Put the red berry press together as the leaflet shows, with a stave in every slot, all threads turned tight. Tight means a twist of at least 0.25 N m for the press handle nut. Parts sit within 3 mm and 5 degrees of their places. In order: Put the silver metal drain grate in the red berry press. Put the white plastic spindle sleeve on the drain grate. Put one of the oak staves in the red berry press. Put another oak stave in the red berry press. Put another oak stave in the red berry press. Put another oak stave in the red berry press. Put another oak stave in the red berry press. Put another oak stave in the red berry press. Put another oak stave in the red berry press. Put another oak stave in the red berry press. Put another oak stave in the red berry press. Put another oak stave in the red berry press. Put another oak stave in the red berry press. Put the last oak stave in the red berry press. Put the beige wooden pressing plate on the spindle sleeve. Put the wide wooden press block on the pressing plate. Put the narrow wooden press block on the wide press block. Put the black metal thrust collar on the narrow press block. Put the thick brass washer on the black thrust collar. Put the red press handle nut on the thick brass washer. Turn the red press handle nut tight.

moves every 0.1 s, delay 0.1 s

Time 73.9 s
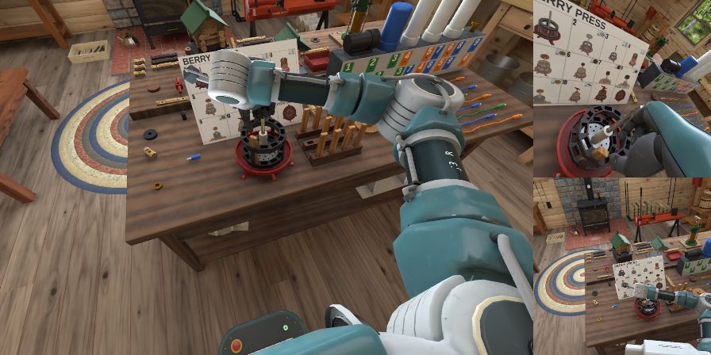C555 R491601365500600503537498593012t515528624i515567626m506543573r490540565l479539559e564561324

R545508490500487499500
R544516497499486500500
R540518510499486500500e544500471
R534516525499487500500
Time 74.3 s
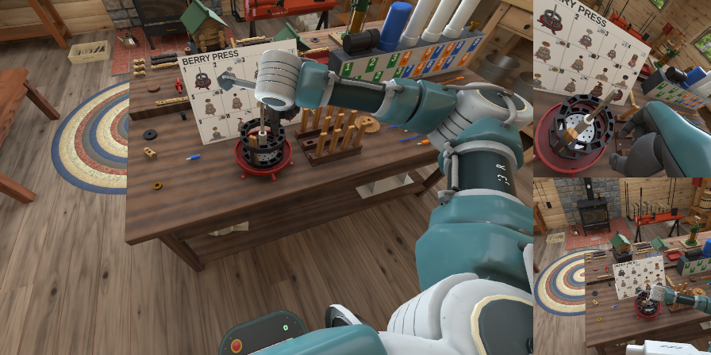C555 R508603362500600502518498598012t515528624i515567626m507543574r490540566l478539559e584561314

R527513537500487500500
R521511543500487500500
R519510545500487500500
R518509545500487500500
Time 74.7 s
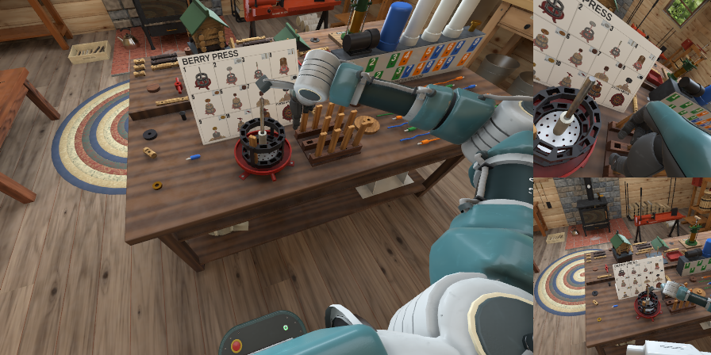C555 R520609376500600501499499600012t515528624i515567626m507543574r490540566l478539559e592561307

R518509545500487500500
R518509545500487500500
R517509545500487500500
R514509540501488500500
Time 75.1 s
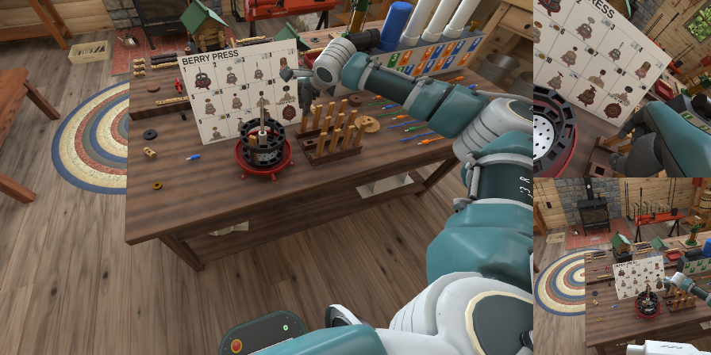C555 R528613396500600500480500598012t515528624i515567626m507543574r490540566l478539559e590563309

R509512527501491500500e485504509
R504512513500495500500
R501507504500498500500
hold
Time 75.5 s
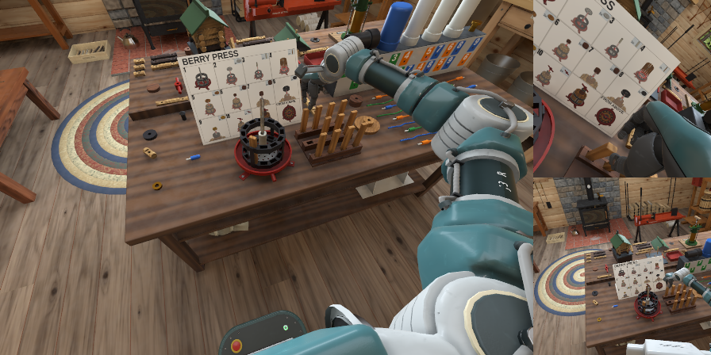C555 R534618408500600499467501594012t515528624i515567626m507543574r490540566l478539559e584564313

hold
hold
hold
R498507498
R498514497t500503500i500495500
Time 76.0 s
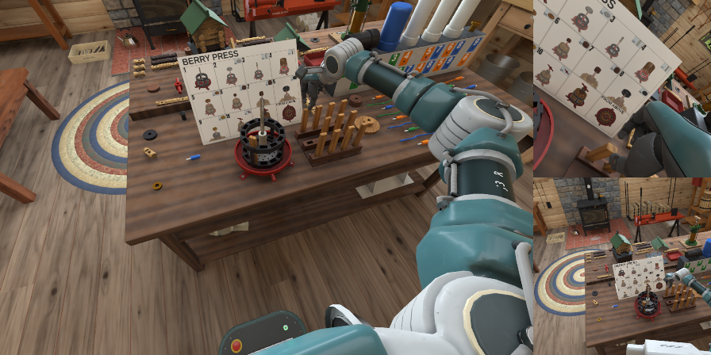C555 R534619408500600500467500594012t515528624i515567626m507543574r490540566l478539559e583565313

R498516498500499500500t500505500i500493500
R499512499t500505500i500492500
R499507498t500505500i501492500
Rt500505500i501492500
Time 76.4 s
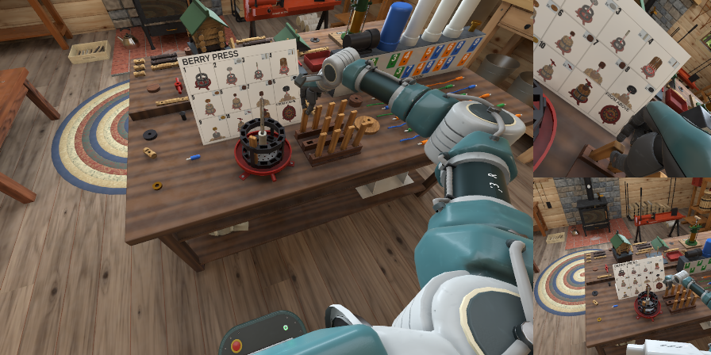C555 R533625408500600499466501594005t515532625i515560626m507543574r490540566l478539559e583567313

Rt500503500i501493499
Rt500504498i501493497
Rt501509497i502490496m500500497r500500497l501500498
Rt502512496i502490496
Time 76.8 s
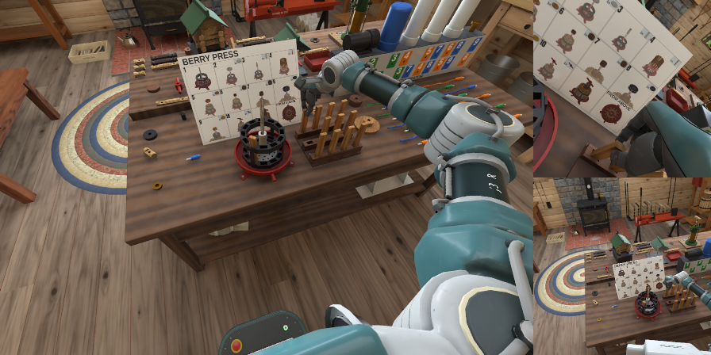C555 R533626408500600500466500594002t515532625i516556626m506543574r490540566l478539559e583568313

Rt502513496m500500497r500500497l501500497
Rm500500497r500500497
Rt501511497i501489496m500500497l501500498
Rm500500497r500500497l500500498
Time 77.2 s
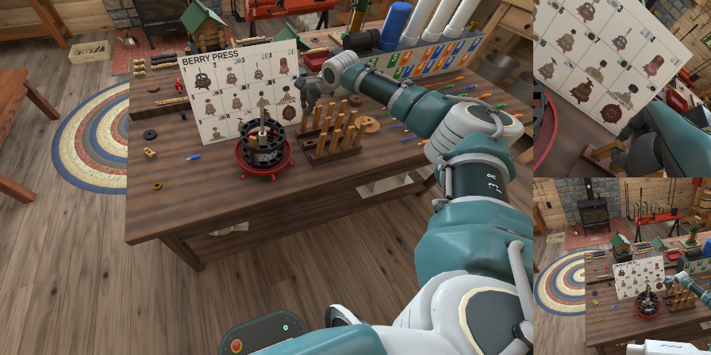C555 R533626408500600500466500594001t515534624i516556626m507543570r490540562l479539556e583568313

R500497499
R500485499t502511497m500500497r500501497l500500498
R499471498501501500500
R498460498501503500500m500500497r500501498l501501498
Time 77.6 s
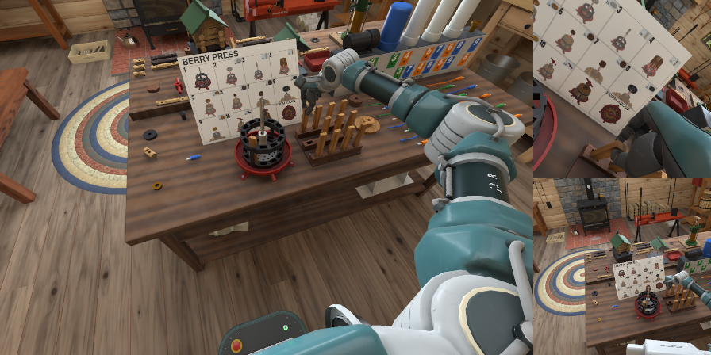C555 R533624408500600500466500594001t515533624i516556626m507543567r490540559l479539554e583567313

R498456497500506500500
R496456497499511500500e498481503
R493458496500516500500m500501498r500501499l500501499e496482504
R487461493500518500500e493484505
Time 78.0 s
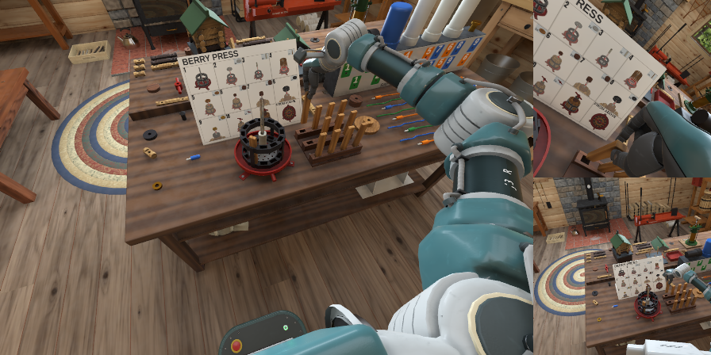C555 R533607408500600500474500597001t515534624i516556626m507544564r490541558l479540552e584560314

R482465490500518500500e489485508
R475471488500518500500m500501500r499501499l500501499
R470477486500518500500
R466483485499519500500
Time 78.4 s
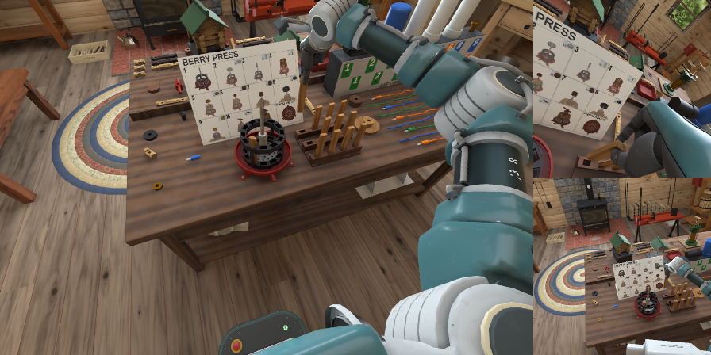C555 R526592405500600500500500600002t515534624i516556626m507545563r490542557l479541552e580554316

R464489483499519500500
R462494483500518499500
R463497483500518499500e468494512
R463499482500518500500e465493512
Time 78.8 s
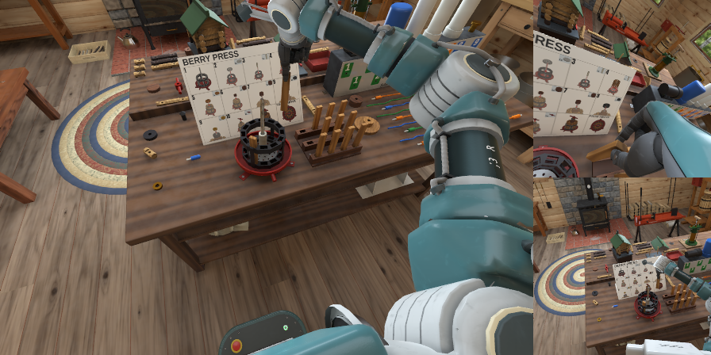C555 R511587399500600500527500596002t515534624i516556626m507545563r490542556l478542551e570552322

R463500482500519500500
R462499482500518500500
R463500480499518500500
R469500474499518500500
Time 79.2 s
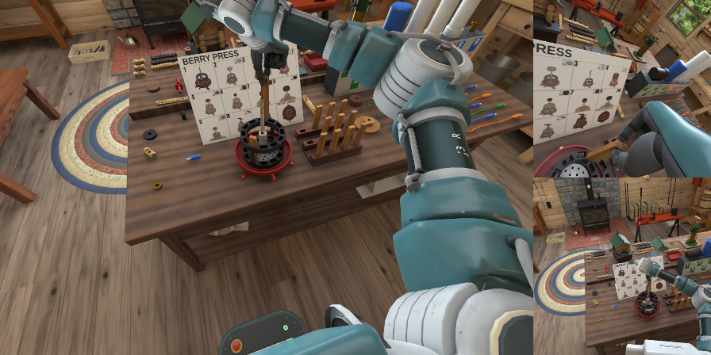C555 R496587392500600500552500586002t515534624i516556626m507545563r490542556l478542551e555549326

R475500468500518500500e473496503
R483499463500518500500e481487501
R489500463500518500500e486485500
R493509471500516500500e491489499
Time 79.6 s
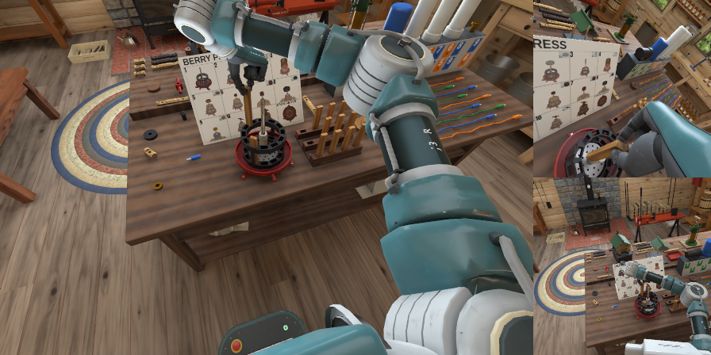C555 R486587380500600500572500569002t515534624i516556626m507545563r490542556l478542551e544547328

R495515482500512500500e491496500
R498512492499506500500e495499500
R500504497499502500500
hold
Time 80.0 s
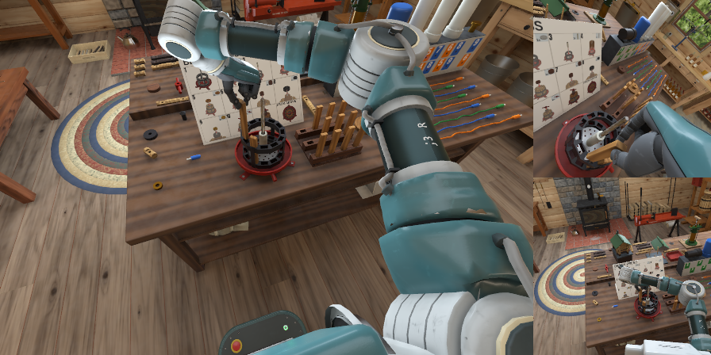C555 R484592372500600501583500556002t515534624i516556626m507545563r490542556l478542551e541544328

hold
R499502498
R499505497e499498500
R499506497e500494499
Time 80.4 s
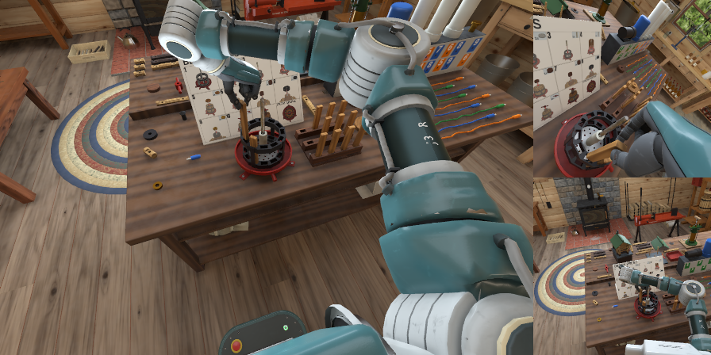C555 R484592372500600500583500555002t515534624i516556626m507545563r490542556l478542551e541544328

R499505498e500494499
R499505499e498498500
R499505499e498498500
R500504499e498498500
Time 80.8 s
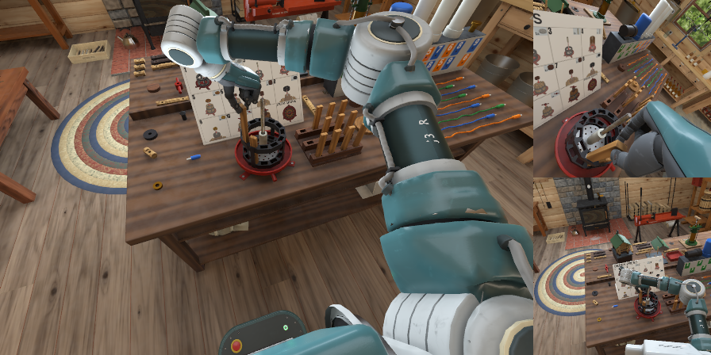C555 R484595371500600500583500555002t515534624i516556626m507545563r490542556l478542551e541542327

hold
hold
hold
R499513499500501500500e497500500
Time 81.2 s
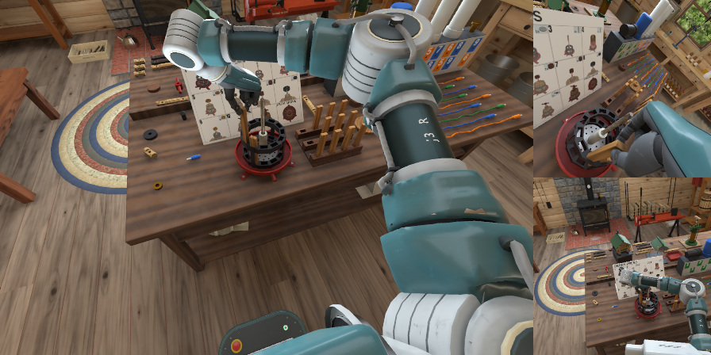C555 R484596371500600500583500555002t515534624i516556626m507545563r490542556l478542551e540541327

R499527499e494498500
R499536499499501500500e493501500
R500535499e495508501
R500529498
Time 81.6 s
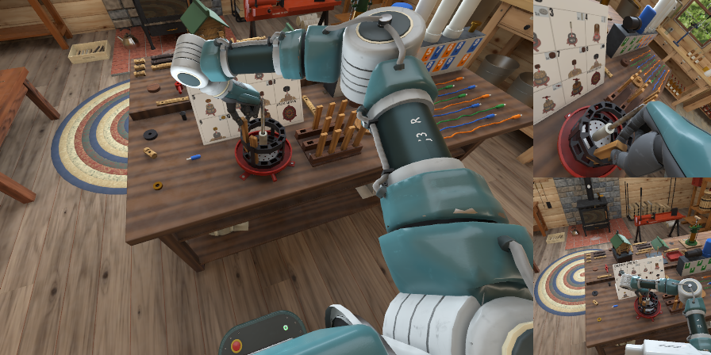C555 R484607371500600499584501554002t515534624i516556626m507545563r490542556l478542551e539541327

R500521498t502508498i501492498r500501500
R499516498t501503499i501497499r500501500
R499513499t500499500i500501500r500499500
R499507499t500499500r500499500
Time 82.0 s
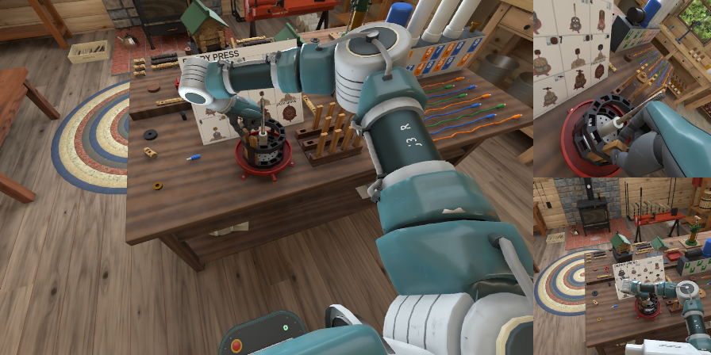C555 R484616371500600499584501554003t515533624i516556626m507545563r490543556l478542551e538546328

Rt500498500i500502500
Rt500498500i500502500
Rt500495500i499506499m500499502r500500501l500499501
Rt500497500i499506499m500501504r500498503
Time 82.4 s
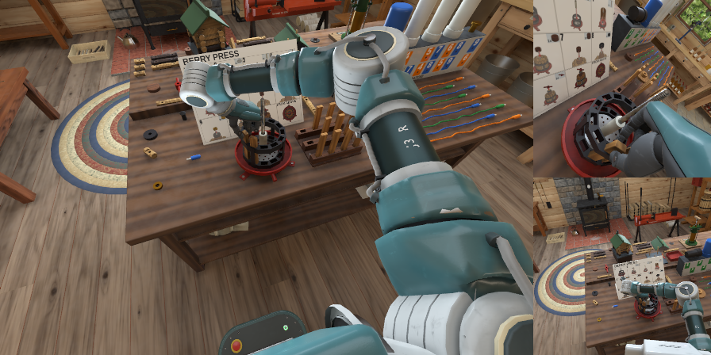C555 R484618371500600499584501554007t515530624i516559626m507545563r490542556l478542551e537547328

Rt500499500m500500505r500499506l501498505
R500494498t500499500i499504500m500497505l500499503
R500482498501498500500m500498505r500500503l501498504
R499468499501495500500i500502500m499500503r500500502l500499504
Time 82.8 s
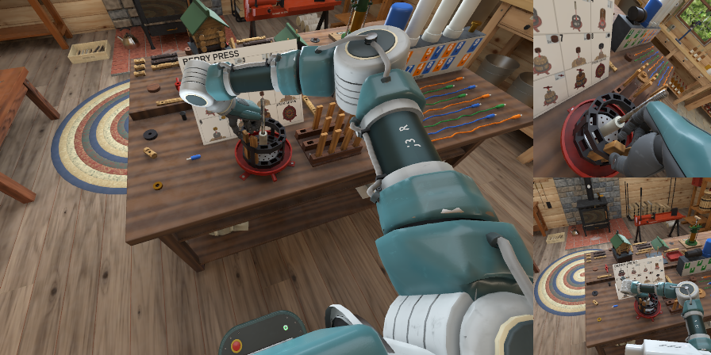C555 R484616371499600499584501554011t515528624i515565625m507543569r490541562l478540555e538547328

R499458499500489500500m499501503r500500502e509477497
R500455498500484500500r500500502e516473495
R503454496500481500500m500500502r500500502l501500501e521475494
R509463491500481500500m500500502r500500502l501500501e528480493
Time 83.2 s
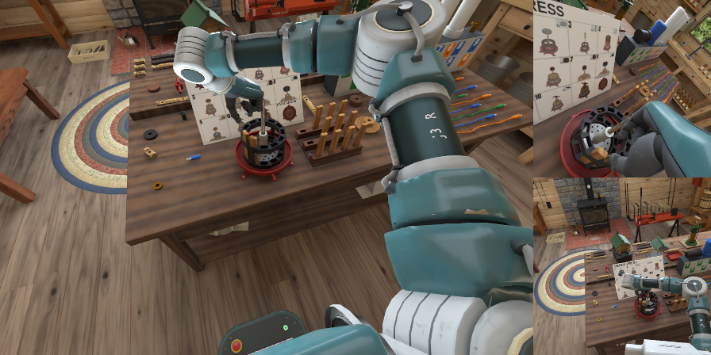C555 R484599371499600500573501568013t515527624i515567625m506544573r490540564l478539559e543538327

R520485484500482500500e539490492
R530506480500482500500e549500490
R537518483500482500500
R539519490500481500500
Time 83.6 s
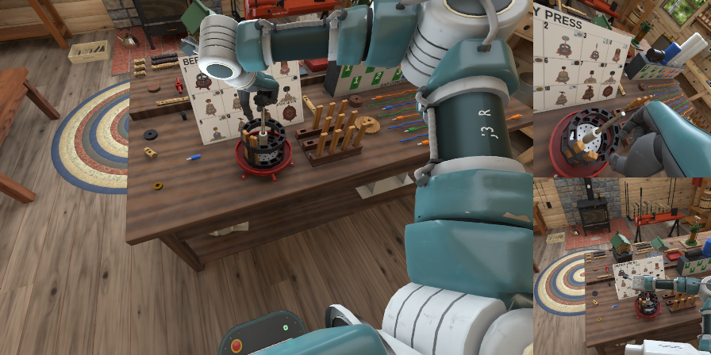C555 R494595365500600500552501585013t515527624i515567625m506544574r490540566l479539560e558532323

R540517500500481500500
R541514507500482500500
R542511512500482500500e548511474
R542510513500482500500e544510472
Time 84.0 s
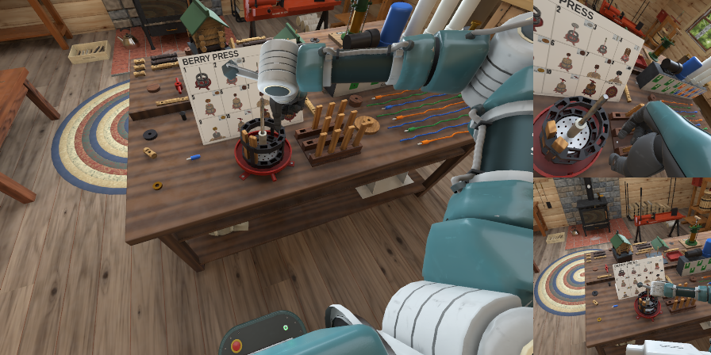C555 R511602366500600499527501596013t515527624i515567625m506544574r490540566l479539560e580538315

R542508513501481500500
R542509513501481500500
R542510514500482500500
R541512513500482500500
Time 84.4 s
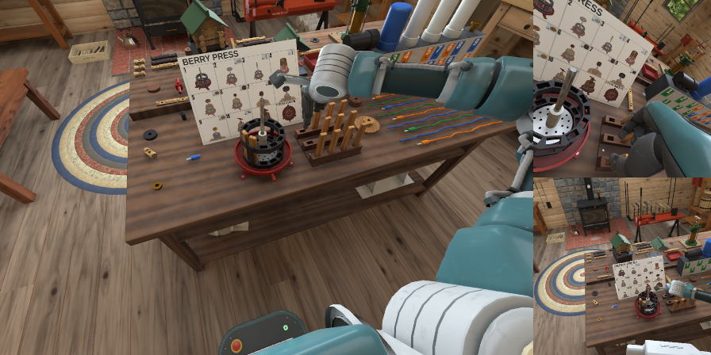C555 R528606372500600499500501600013t515527624i515567625m506544574r490540566l479539560e596543303

R537518512501481500500
R530523509501483499500
R517525505501487499500
R506522501500492500500e500503500
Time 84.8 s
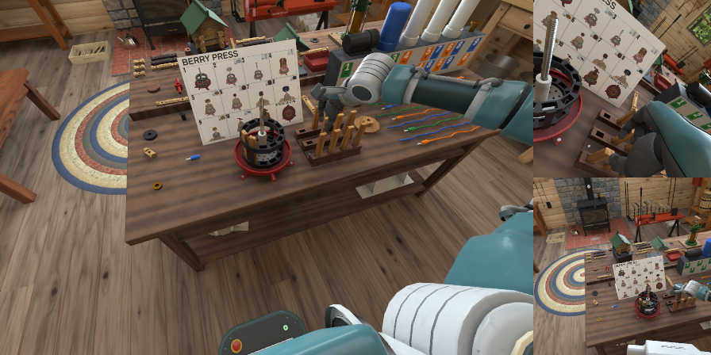C555 R543614377500600500475501597013t515527624i515567625m506544574r490540566l479539560e604549294

R500512499500496500500
hold
hold
hold
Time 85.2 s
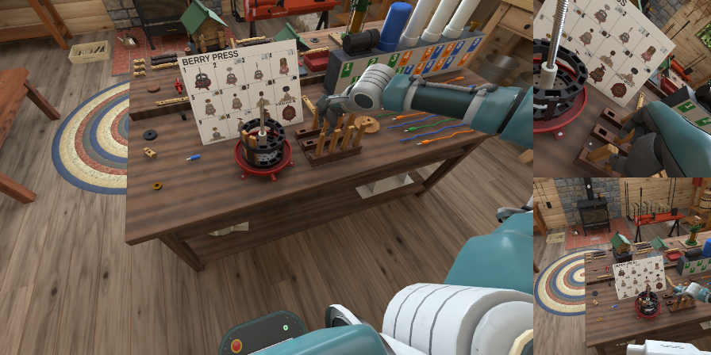C555 R543619378500600499470501595013t515527624i515567625m506544574r490540566l479539560e605549294

R500507498
R500514499501501500500t500503500i500498500
R500517499t500505500i500496500
R500514498t500505500i500496500
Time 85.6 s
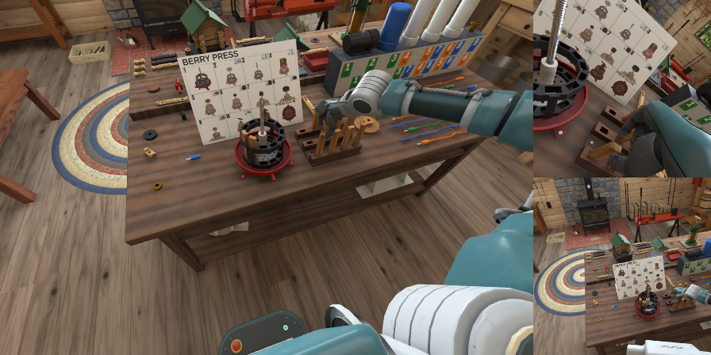C555 R544623378500600500471500596011t515529624i515566625m506544574r490540566l479539560e605550294

R499508498t500505500i500496500
Rt500505500i500495500
Rt500504500i500495500
Rt500505500i501495500
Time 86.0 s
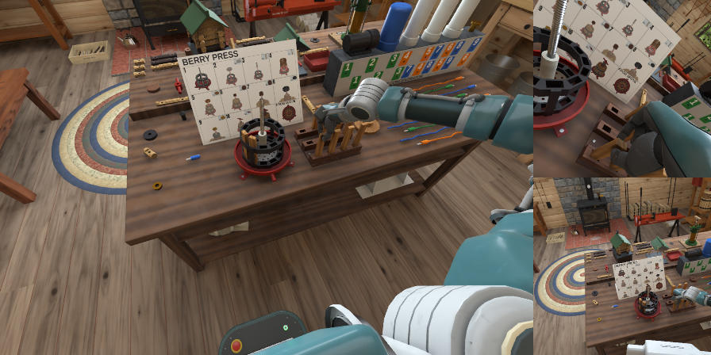C555 R544626378500600500471500596003t515535625i516561626m506544574r490540566l479539560e604551295

Rt500502499i500498499
Rt501506498i501494498m500500499r500500499l500500499
Rt501510496i502490496m500500497r500500497l500500497
Rl501500497
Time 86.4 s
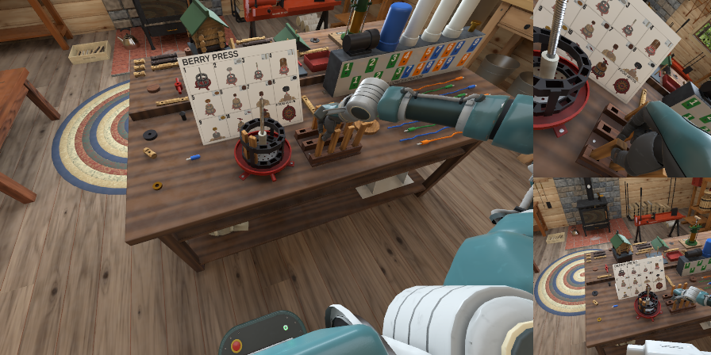C555 R544626378500600500471500596001t515536624i516559625m506544574r490540565l479539559e604551295

Rm500500497r500500497
Rt501510497i501491497m500500497r500500497l501501497
R499497498m500500497
R499485499m500500497r500500497l500500498
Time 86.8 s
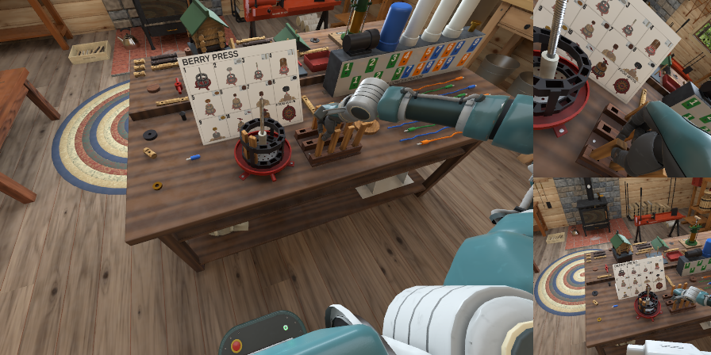C555 R544626378500600500471500596000t515536624i516558625m506544570r490540561l479539555e604551295

R499470499m500500497r500501497l500500498
R497457498500501500500
R493452496500502500500m500500497r500501498l500501498
R480455493500504500500e496485503
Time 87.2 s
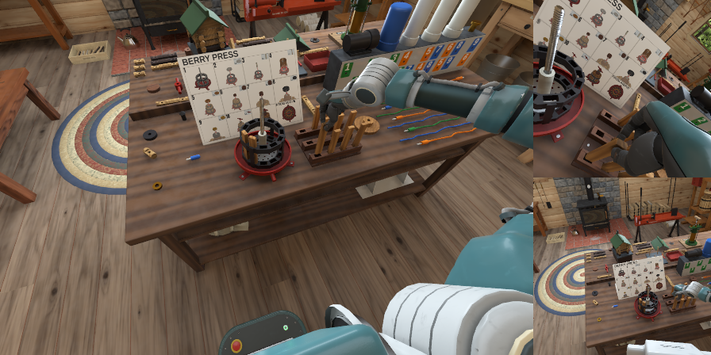C555 R543613377500600500472500596000t515536624i516558625m506544567r490541558l479540553e605549293

R467463490500505500500m500500497r500501498
R458468488500505499500
R454472487499506500500m500501498l500501499
R453473487500506500500
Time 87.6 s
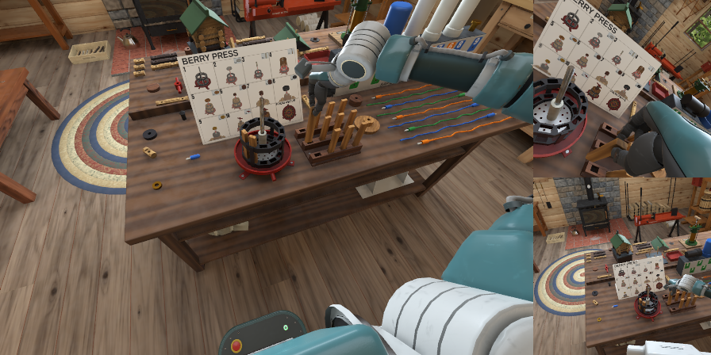C555 R530597374501600501479500598000t515536624i516559625m506544563r490542556l479540552e602542297

R454474486500506500500
R454474486500505500500e472480521
R454476486500505500500e469478520
R455488487500506500500
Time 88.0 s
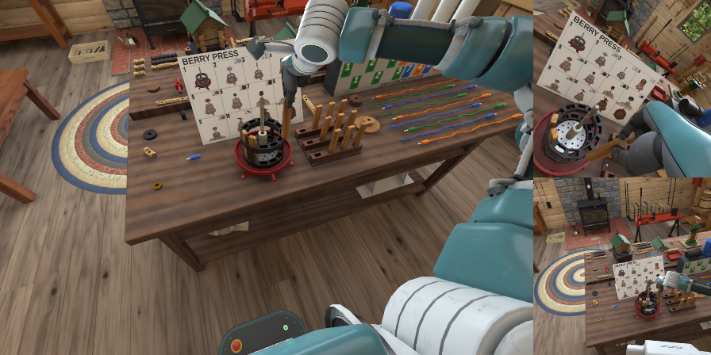C555 R510587369500600500487500599001t515536624i516559625m506545563r490542556l478541551e591536306

R460502488500506500500
R474515492500504500500
R489521496500503500500
R499516498
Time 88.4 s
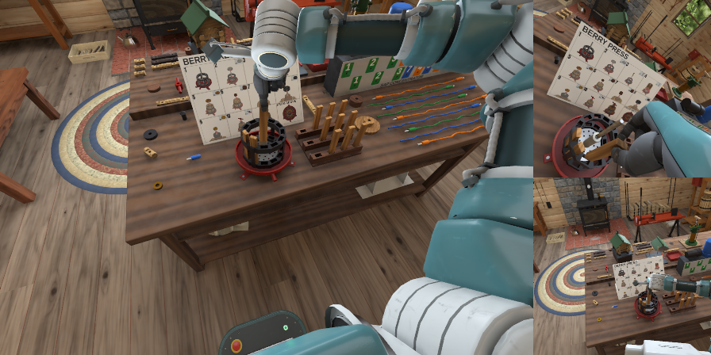C555 R497589365501600500494500600001t515536624i516559625m506545563r490542556l478541551e579531314

hold
hold
hold
R499502498
